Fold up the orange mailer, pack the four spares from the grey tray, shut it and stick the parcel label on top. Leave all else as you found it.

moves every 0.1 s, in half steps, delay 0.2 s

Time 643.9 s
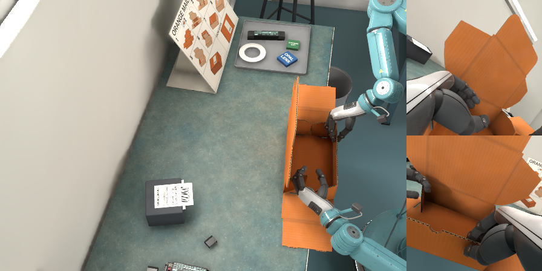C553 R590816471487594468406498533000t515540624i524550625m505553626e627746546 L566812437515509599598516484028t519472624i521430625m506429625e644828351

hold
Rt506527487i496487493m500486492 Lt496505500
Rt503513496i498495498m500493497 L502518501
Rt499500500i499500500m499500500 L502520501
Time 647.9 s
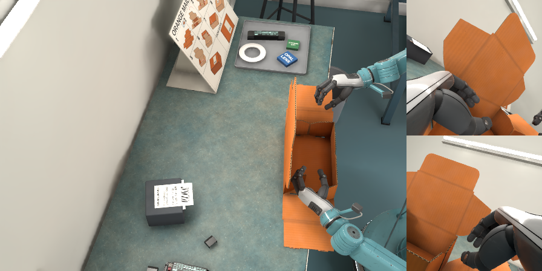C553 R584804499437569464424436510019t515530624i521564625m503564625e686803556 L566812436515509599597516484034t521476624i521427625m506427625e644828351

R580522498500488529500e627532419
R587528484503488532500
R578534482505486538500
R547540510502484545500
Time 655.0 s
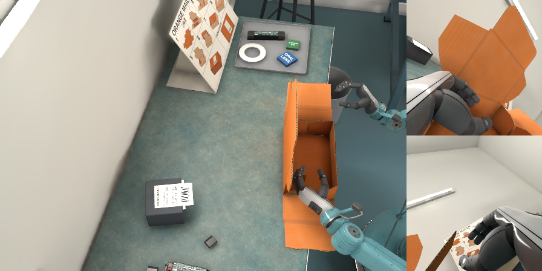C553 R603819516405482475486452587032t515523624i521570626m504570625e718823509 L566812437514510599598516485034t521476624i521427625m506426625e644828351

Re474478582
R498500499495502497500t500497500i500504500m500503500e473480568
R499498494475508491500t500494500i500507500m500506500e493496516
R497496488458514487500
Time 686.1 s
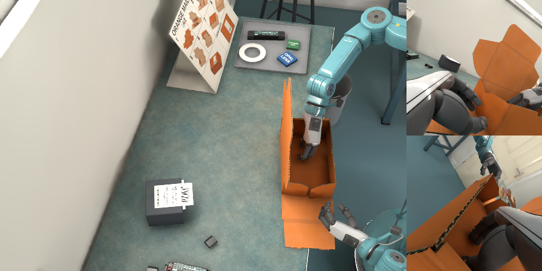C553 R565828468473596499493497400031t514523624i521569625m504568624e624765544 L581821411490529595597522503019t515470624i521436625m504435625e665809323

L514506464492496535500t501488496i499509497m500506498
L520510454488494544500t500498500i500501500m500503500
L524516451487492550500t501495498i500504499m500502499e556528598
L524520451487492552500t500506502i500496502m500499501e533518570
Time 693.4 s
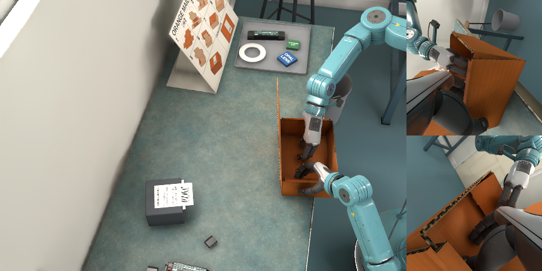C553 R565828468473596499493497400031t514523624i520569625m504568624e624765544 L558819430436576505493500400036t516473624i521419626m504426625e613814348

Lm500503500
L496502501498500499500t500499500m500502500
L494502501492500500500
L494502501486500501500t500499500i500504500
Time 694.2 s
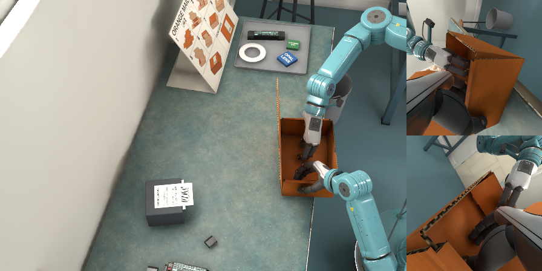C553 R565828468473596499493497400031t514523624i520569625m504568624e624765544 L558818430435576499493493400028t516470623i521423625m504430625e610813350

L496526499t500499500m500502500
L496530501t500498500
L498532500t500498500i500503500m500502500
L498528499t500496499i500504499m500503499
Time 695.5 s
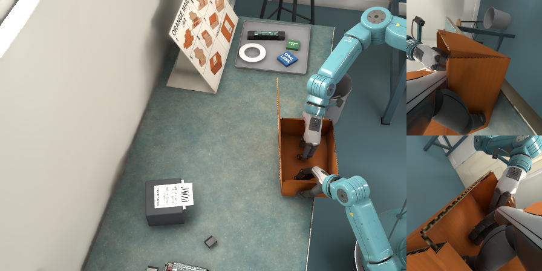C553 R565828468473596499493497400031t514523624i520569625m504568624e624765544 L558825429435576499493493400017t515465623i521432625m504435625e614815349

Lt502485495i500508498
Lt502484494m500506498
hold
Lt502482494i500509498m500506498
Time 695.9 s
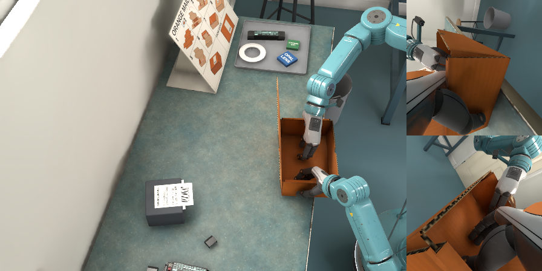C553 R565828468473596499493497400031t514523624i520569625m504568624e624765544 L558825429435576499493493400014t515464623i521434624m504436624e614815349

hold
Lt503480492i499509497m500507498
Lt503479492i499510497m500507498
Lt503478491m500507498
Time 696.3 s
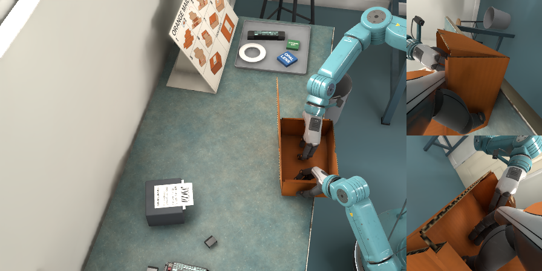C553 R565828468473596499493497400031t514523624i520569625m504568624e624765544 L558825429435576499493493400011t515463623i521436624m504438624e614815349

Lt503478491i500509498
Lt504477490m501506498
Lt504476489i500508497
Lm500506498
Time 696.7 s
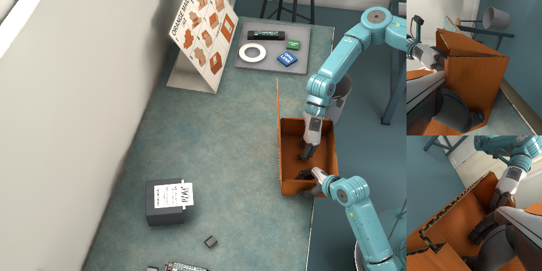C553 R565828468473596499492497400031t514523624i520569625m504568624e624765544 L557825429435576498494492400006t515461623i520440623m504441624e614815349

Lt504473487i500509497m500507497
L497506507t504472487
L497514507t505472486m501507497
L497522507t504475488i499508497
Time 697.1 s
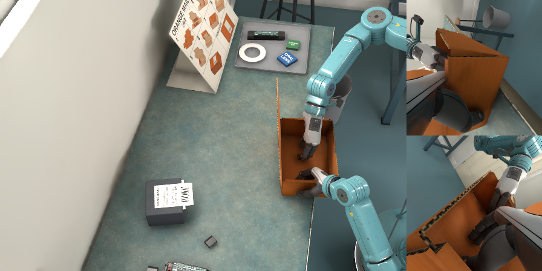C553 R565828468473596499492497400031t514523624i520569625m504568624e624765544 L557825429436576498494492400004t515461623i521442623m504442624e614815349

L497526505t504479491i499505498m500505498
L497528505t502483493
L497530505t502486495i500503499m500503499
L495532505t502488496i500501499m500502499
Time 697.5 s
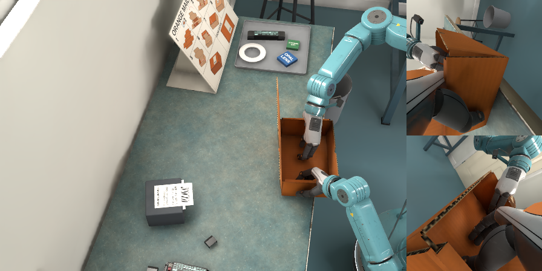C553 R565828468473596499492497400031t514523624i520569625m504568624e624765544 L558826429435576498495493400004t515461623i520442623m504442624e615816349

L495534505t503490497i501500500m500501500
L495536503t503491497i500498500
L495536503i500498501
L494538501t502492498m500500501
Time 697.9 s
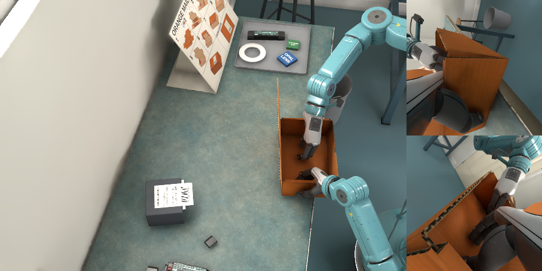C553 R565828468472596499492497400031t514523624i520569625m504568624e624765544 L558827429437577498494493400006t513463624i521442623m504443624e614816350

L494538501t501497499i500501500m500499500
L494538499t501500500
Lt501500500i500500499m500498500
Rt502503500 Lt501500500i500498500m500498500
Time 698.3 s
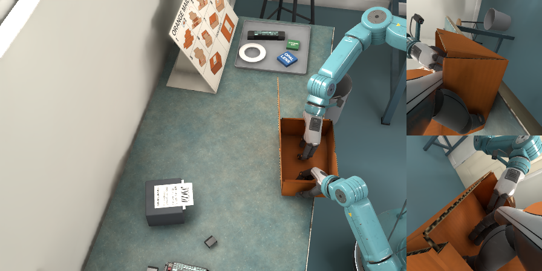C553 R565828468472596499492497400031t514523624i520569625m504568624e624765544 L558827430438578498494493400009t512466624i521441623m504442624e614816350

Lt501500499i500496500m500497500
Lt501504499i500494501m500494500
Lt503506500i500494502m500494501
Lt503506500i500495502m500495501
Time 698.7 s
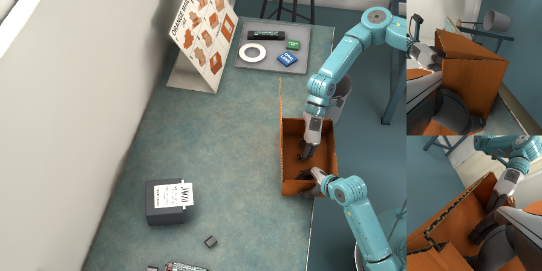C553 R565828468472596499492496400031t514523624i520569625m504568624e624765544 L558828430439579498494493400015t512469624i521438623m504440624e614816350

Lt502503501i500498501m500497501
Lt501500500
Lm500499500
Lm500499500
hold
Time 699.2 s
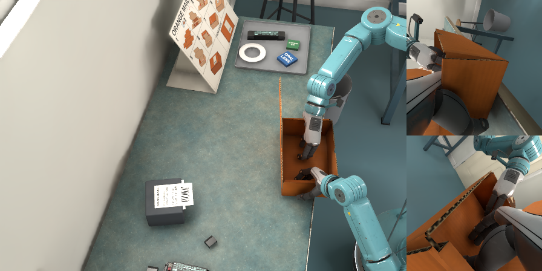C553 R565828468472596499493496400031t514523624i520569625m504568624e624765544 L558828430439579498494493400026t515474624i521433625m504433625e614816350

hold
L492496494t500503500i500497500m500497500
L497458495
L503426497
Rt502505499 L514416499
Ri500498500 L518416500e467478516
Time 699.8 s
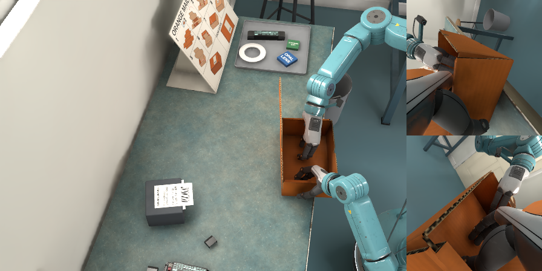C553 R565828468473596499493497400031t514523624i521569625m504568624e624765544 L558822429437578498494492401031t515476624i521430625m504430625e612815350

L516422500
Rt502508499i500497500m500499500 L508452500
Rt502510499i500496500
L496502501
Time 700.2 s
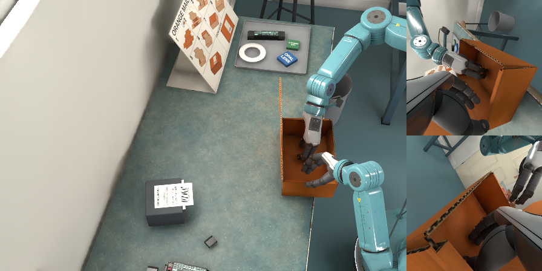C553 R565829468473596498493496400031t514523624i520569625m504568624e624765544 L562804429435576499493493400032t515477624i521430625m504430625e605810353

Rt502508499
R499524506t502502500i501499500m500501500
R499494506t502500500i501500500
R499458504t502499501i501501501
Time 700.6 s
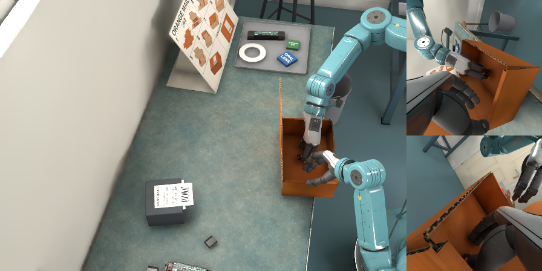C553 R565829468473596497493495400025t513528623i520567625m504568624e624766544 L562804429435576499493493400032t515477624i521430625m504430625e604809354

R500422502t501495501i500503501m500502501
R503412505501500506500e509448512
R501424522505500519500
R502440543510500535500
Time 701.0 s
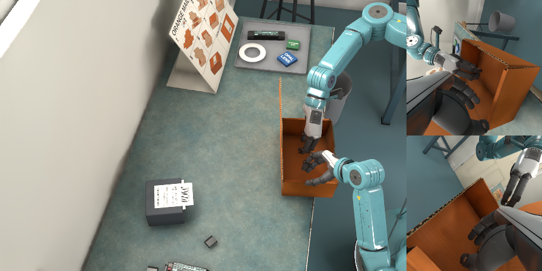C553 R565818469473596498493496400029t515525624i521569625m504569625e624762545 L562804429435576499493493400032t515477624i521430625m504430625e604809354

R504454554510500545500
R503470557511500549500t500503500i500496500m500497500
R497496558511500547500t500505500i500495500m500495500
R490518556510500543500t500501500i500499500m500499500
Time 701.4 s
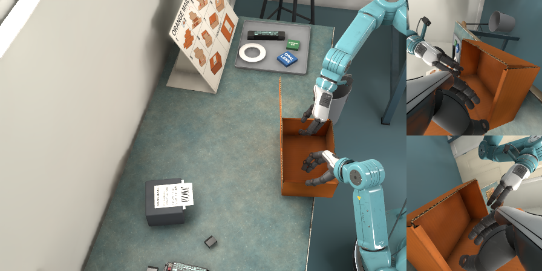C553 R565805478448586504493501400032t515524624i521570626m504570625e633753553 L562804429435576499493493400032t515477624i521430625m504430625e604809354

R486544538506500527500t501508499i500494499m500497499
R481560517t500501500i500498500m500498500
R479568505500500502500t500503499i500496499m500498499
R480566501t500510498i500493498m500495499
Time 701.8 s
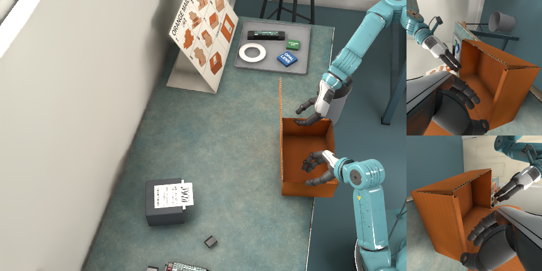C553 R562810488429570509492505400021t516529624i521564625m504566625e643758560 L562804429436576499493493400032t515477624i521430625m504430625e604809353

R488554501t500502500i500497500m500496500
R496540501t500500501i500498501m500497501
R500530500t499499502i500504501m500497501
R500524500t500501501m500496500
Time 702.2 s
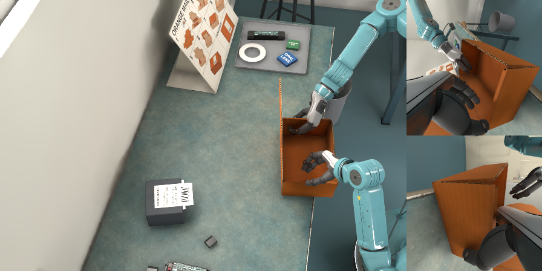C553 R559822488429569509493505400012t516534623i521560625m504561625e640765558 L562804429436576499493493400032t515477624i521430625m504430625e604809354

R500524502t500501500i500498500m500499500
R501528504t501507498i500492499m500498499
R499530504t501513495i500488497m500497498
R499530504t502514495m500496498
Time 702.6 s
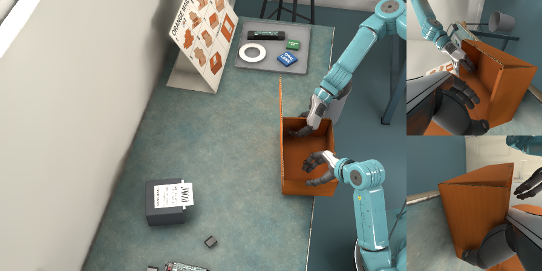C553 R559825487429570509492505400012t515532625i521561625m504559625e639767557 L562804429435576499493493400032t515477624i521430625m504430625e604809354

R499534506t502511497i500495498m500499499
R499538506t501504499i500501500m500503501
R499540506501498506500t501499501i500505501m500505502
R498542509t502498500i500506501m500506501
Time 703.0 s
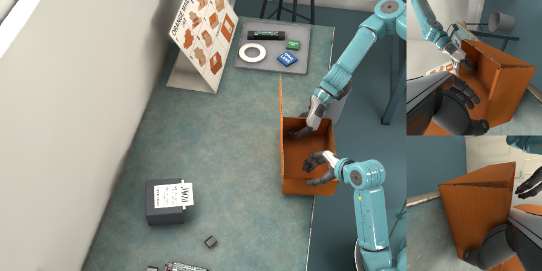C553 R559825487430571509492505400009t514533624i521556625m504556624e639767557 L562804429435576499493493400032t515477624i521430625m504430625e604809353

Rt503499500i500506501
Ri500503500m500503500
hold
hold
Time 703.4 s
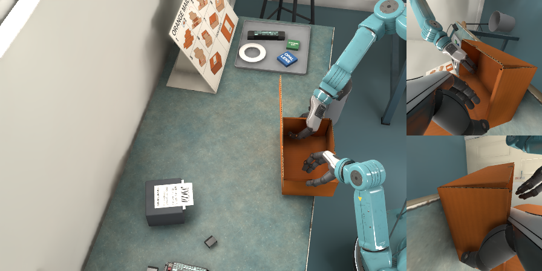C553 R559826486432573509493505400019t515529625i521563626m504562625e638766556 L562804429435576499493493400032t515477624i521430625m504430625e604809353

R496538511
hold
hold
Rt500502499
hold
L497500505
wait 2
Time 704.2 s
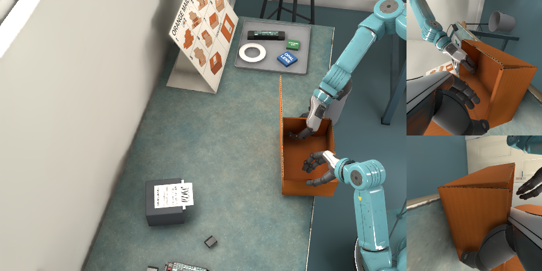C553 R559826487432573509493506400019t515530624i521563625m504564625e637766556 L562804429435576499493493400032t515477624i521430625m504430625e604809353

Rt500502500
hold
R497536513
R503524514500502508500t500503500e519524510
R511510514499502504500t500501500i500497500m500498500
